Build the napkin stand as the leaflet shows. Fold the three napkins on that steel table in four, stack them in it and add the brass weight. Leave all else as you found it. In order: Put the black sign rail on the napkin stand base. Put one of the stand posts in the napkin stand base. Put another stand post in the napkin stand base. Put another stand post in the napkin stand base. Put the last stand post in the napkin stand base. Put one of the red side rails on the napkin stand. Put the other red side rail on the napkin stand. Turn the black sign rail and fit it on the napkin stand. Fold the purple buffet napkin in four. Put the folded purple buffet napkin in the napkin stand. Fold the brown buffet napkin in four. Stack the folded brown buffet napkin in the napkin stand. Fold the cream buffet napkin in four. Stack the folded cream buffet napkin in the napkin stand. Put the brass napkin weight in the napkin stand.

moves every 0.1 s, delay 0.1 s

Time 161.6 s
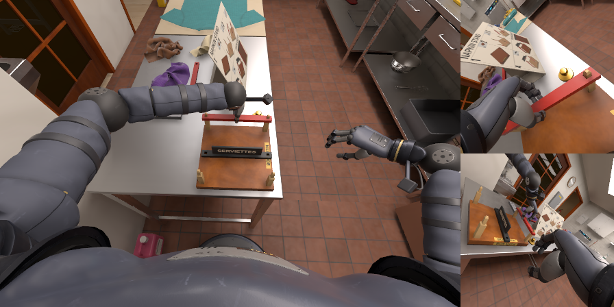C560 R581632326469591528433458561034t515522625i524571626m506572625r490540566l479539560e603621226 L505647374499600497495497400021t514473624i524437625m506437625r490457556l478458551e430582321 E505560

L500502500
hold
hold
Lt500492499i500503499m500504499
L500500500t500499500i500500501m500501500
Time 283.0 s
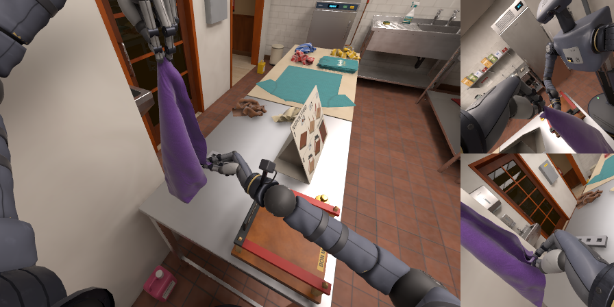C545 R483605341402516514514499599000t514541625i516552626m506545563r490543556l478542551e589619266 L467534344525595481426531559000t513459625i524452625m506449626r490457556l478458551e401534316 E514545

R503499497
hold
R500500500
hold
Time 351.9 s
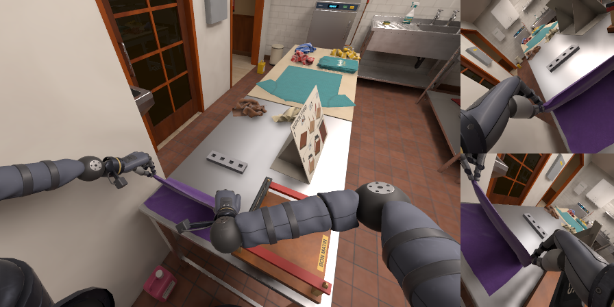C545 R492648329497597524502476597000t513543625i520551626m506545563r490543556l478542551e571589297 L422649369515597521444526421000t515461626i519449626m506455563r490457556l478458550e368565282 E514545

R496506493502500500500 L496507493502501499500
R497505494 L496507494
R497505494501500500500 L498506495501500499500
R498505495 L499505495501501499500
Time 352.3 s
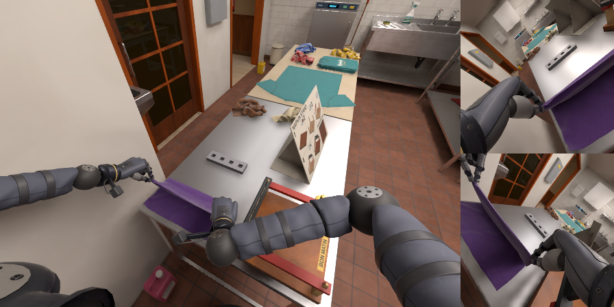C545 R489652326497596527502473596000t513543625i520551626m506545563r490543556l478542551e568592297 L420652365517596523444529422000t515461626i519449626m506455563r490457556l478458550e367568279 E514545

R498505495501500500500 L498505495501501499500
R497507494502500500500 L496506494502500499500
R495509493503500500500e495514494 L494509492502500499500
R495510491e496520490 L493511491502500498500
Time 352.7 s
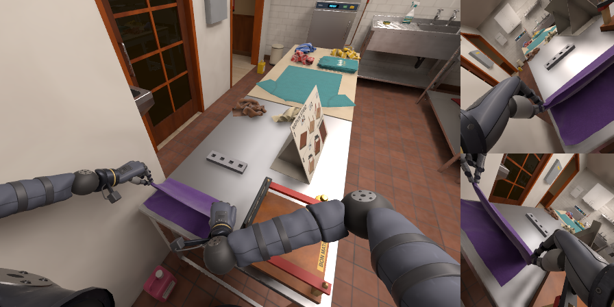C545 R488655323497596529502471596000t513543625i520551626m506545563r490543556l478542551e566594296 L419655363518595525444531423000t515461626i519449626m506455563r490457556l478458550e366571276 E514545

R495512490502500500500e496524487 L493513490502501498500
R495514489503500500500e496526485 L493514489503501498500
R494515489504500500500e495527483 L493514489e502525477
R494514489504500500500e495525482 L493515489502500499500e504526478
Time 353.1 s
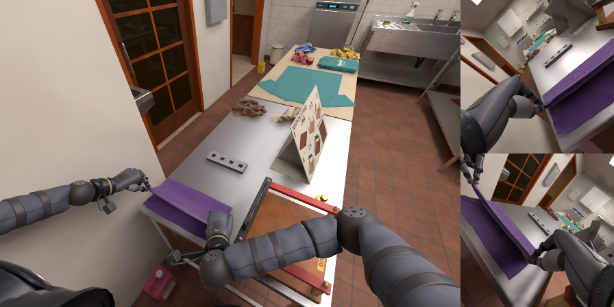C545 R486660319498595533502467595000t513543625i520551626m506545563r490543556l478542551e564604291 L416660359521594528443535425000t515461626i519449626m506455563r490457556l478458550e366579268 E514545

R496513491503500500500e496520485 L495513491502501499500
R497511493502500500500e497516488 L497511494502501499500
R498510495502500500500e498513489 L498510496
R498510496502500500500e498512489 L498510496501500499500e505516490
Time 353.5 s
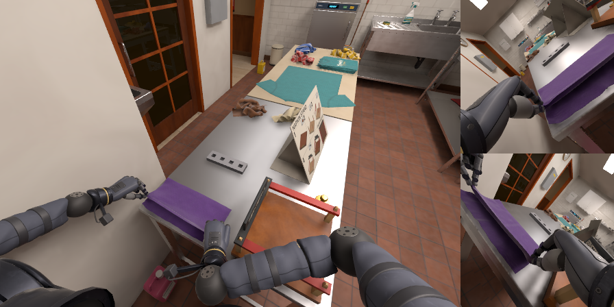C545 R483666316498593537502463593000t513543625i520551626m506545563r490543556l478542551e563613285 L414666355523592530443538427000t515461626i519449626m506455563r490457556l478458550e368589261 E514545

R498510496502500500500e498512489 L498510495501501499500e507518489
R498510495502500500500e498511489 L498510495501501499500
R498508496e498510490 L498508497
R499507497501500500500e499509491 L499506498e505510494
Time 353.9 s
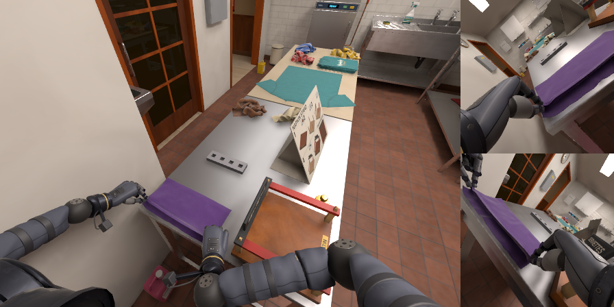C545 R482670314498592540502460592000t513543625i520551626m506545563r490543556l478542551e562618280 L413670354525592531443540428000t515461626i519449626m506455563r490457556l478458550e370595257 E514545

Re500506494 L499503499e503507496
Le501503498
hold
R500500500
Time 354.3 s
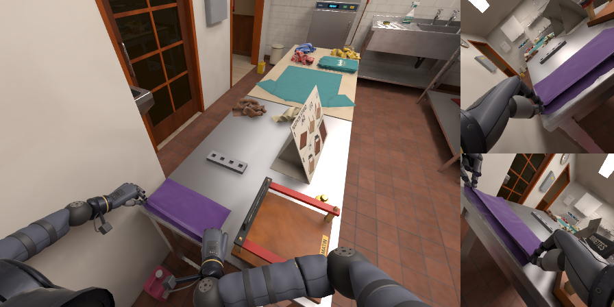C545 R482672313498591540502460591000t513543625i520551626m506545563r490543556l478542551e561621277 L412672353525592531443540428000t515461626i519449626m506455563r490457556l478458550e371598255 E514545

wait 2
R499501499 L500500499
R498501498 L499501499
R497501497 L497502498
R496502497e498506493 L496502497e504507494
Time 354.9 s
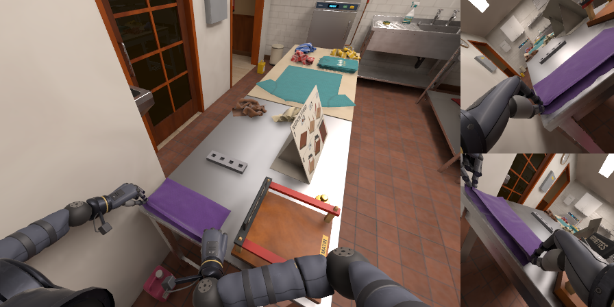C545 R481672313498591540502460591000t513543625i520551626m506545563r490543556l478542551e561621277 L412672353525592531443540428000t515461626i519449626m506455563r490457556l478458550e371598255 E514545

R496502497e498508489 L496502496
R496502497e498508490 L497502496
R496502497e497507491 L497501497e503506495
R496502497e497507491 L497502497
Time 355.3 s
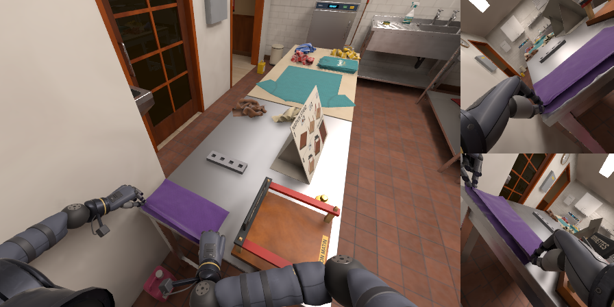C545 R480673312498592540502460592000t513543625i520551626m506545563r490543556l478542551e560624273 L410673352525592532443540428000t515461626i519449626m506455563r490457556l478458550e373600253 E514545

R497502498e498506492 L497502498
R498502498e499506492 L498502498
hold
hold
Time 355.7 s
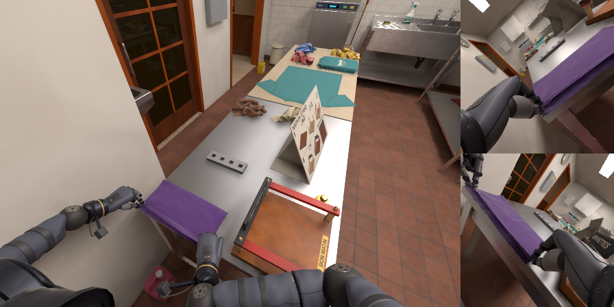C545 R478674311498592540502460592000t513543625i520551626m506545563r490543556l478542551e559627270 L409674351525592532443540428000t515461626i519449626m506455563r490457556l478458550e374602251 E514545

hold
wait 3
Rt503512496i499487495m500500501r500500501l500499501 Lt501484495i500512495m500500501r500500501l500500501
Rt503503498i499496498m500499505r500499504l501498503 Lt500493497i499503498m500501505r500501502l501502502
Rt503493499i497507499m500498508r500498509l501498506 Lt501503498i498493500m500502508r500502505l501503505
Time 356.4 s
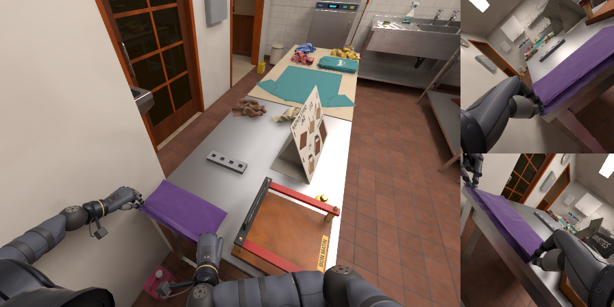C545 R478674311498591540502460591000t511542625i517551625m506545563r490543556l478542551e559627269 L409674350525592531443540428000t514461626i517448626m506455563r490457556l478458551e374602251 E514545

Rt504491499i498514501m500500506r500499506 Lt501507499i499492500m500500506r500502508l501502508
Rt504492499i497514500m500500506l500499503 Lt501508499i498491500m500500506l500501506
Ri499507500m500500505r500500502l500500502 Lt500505500i499495500m500500504r500501505
Rt500498501i500501500m500500503 Lm500500502r500500502l500500502
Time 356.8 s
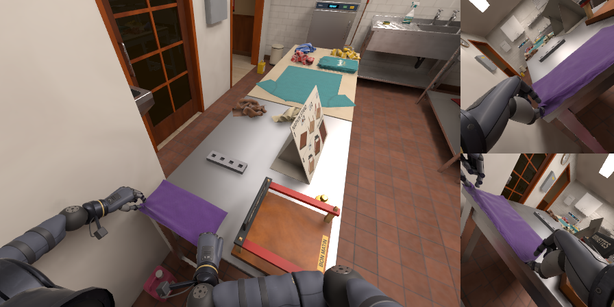C545 R478674311498591540502460591005t515533624i515562626m506544572r490541563l478539557e559627269 L409674350525592531443540428004t515467624i515440626m506456572r490459564l479461558e374602251 E514545

Rt500500501i500498500r500500502l501500502 Lm500500501r500500501
Rr500499501
Rt500501500r500499501
Rl500500501
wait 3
R499498499 L500498499
R499496497 L499496498
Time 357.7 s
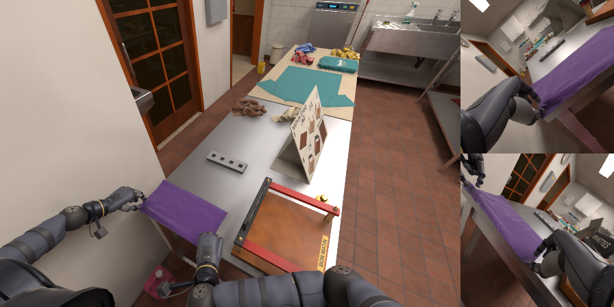C545 R478674311498591540502460591005t515532625i515561625m506544574r490540566l478539559e559627269 L409674350525592531443540428005t515468624i515439625m506456574r490459566l479461560e374602251 E514545

R498495496 L498495496
R498494495 L498493495
R497493495 L498493495
R497492496e499504494 L498491496500501500500
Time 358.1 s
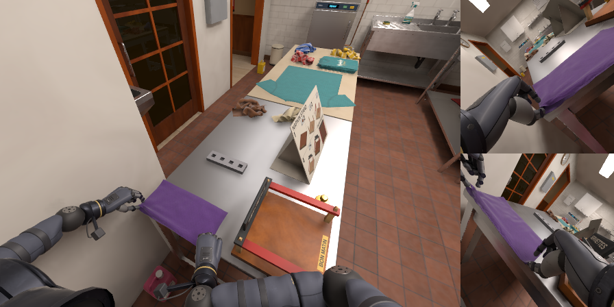C545 R478672310498591540502460592005t515532625i515561625m506544574r490540566l478539559e558627269 L409672349525592531443540428005t515468624i515439625m506456574r490459566l479461560e373600249 E514545

R497487499497497500500e503504494 L500487497498503502500
R497483503493494500500 L502482498495506504500
R497479508490492499500 L506478500493508507500
R497477511488491499500 L508476502491509508500
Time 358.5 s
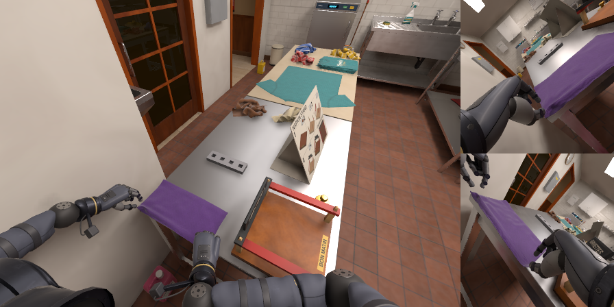C545 R476667309496593536498464593005t515532625i515561625m506544574r490540566l478539559e560627269 L408666347523593527439536430005t515468624i515439625m506456574r490459566l479461560e369592251 E514545

R497479509489491500500 L508480503492509507500
R498484506493493500500 L506486502494507505500
R499491503497497500500 L503492500
hold
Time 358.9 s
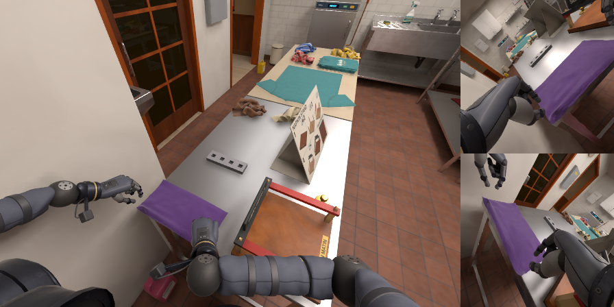C545 R475658312494598521486478597005t515532625i515561625m506544574r490540566l478539559e562623274 L411658347516598514428521435005t515468624i515439625m506456574r490459566l479461560e364574263 E514545

R499500499500500500500
hold
hold
R501500500
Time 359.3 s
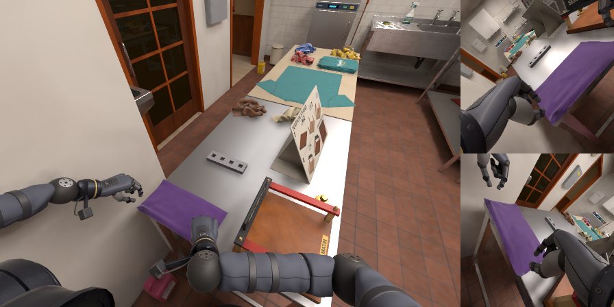C545 R474658312494598520486479597005t515532625i515561625m506544574r490540566l478539559e562623275 L411657347516598514427521435005t515468624i515439625m506456574r490459566l479461560e364574264 E514545

Re501496504
Re501487515
Re500477525
Re498471528
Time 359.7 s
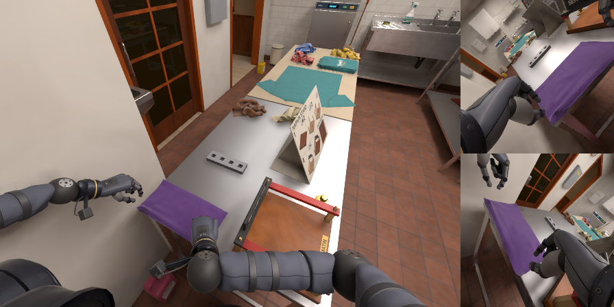C545 R474658312494598520486479597005t515532625i515561625m506544574r490540566l478539559e563620277 L411657347516598514427521435005t515468624i515439625m506456574r490459566l479461560e364574264 E514545

Re496469528
Re494468526
Re492467524
Re490465522
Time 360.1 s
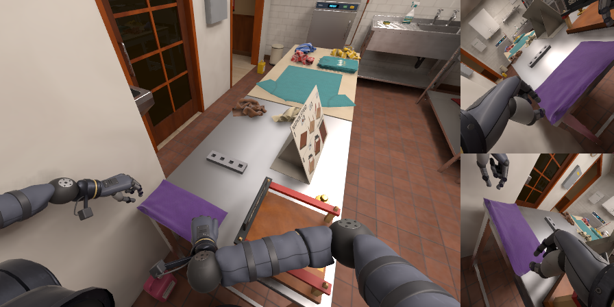C545 R474658312494598520486479597005t515532625i515561625m506544574r490540566l478539559e561607289 L411657347516598514427521435005t515468624i515439625m506456574r490459566l479461560e364574263 E514545

Re489469518
hold
hold
hold
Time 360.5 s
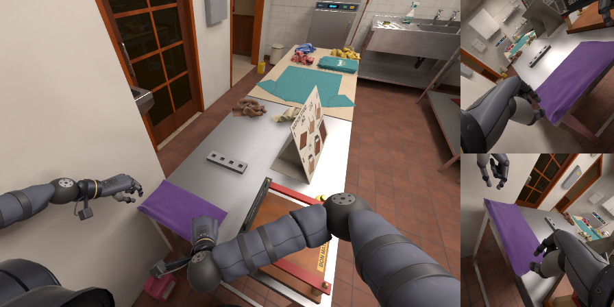C545 R475658312494598520486479597005t515532625i515561625m506544574r490540566l478539559e558596296 L411658347516598514427521435005t515468624i515439625m506456574r490459566l479461560e364574263 E514545

B500500501
B500500509
B500500523
R499500500 L499500499 B500500534
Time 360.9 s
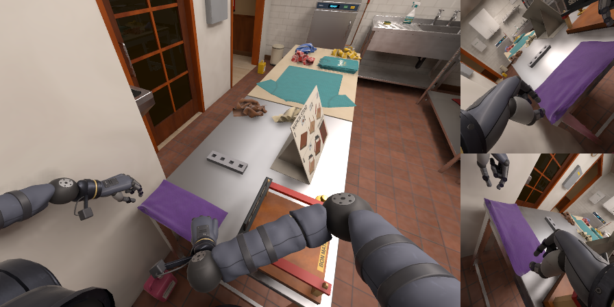C545 R474658312494598520486479597005t515532625i515561625m506544574r490540566l478539559e557596296 L411658347516598514427521435005t515468624i515439625m506456574r490459566l479461560e364574263 E514545

B500500532
B500500517
hold
R503500501 L503499501
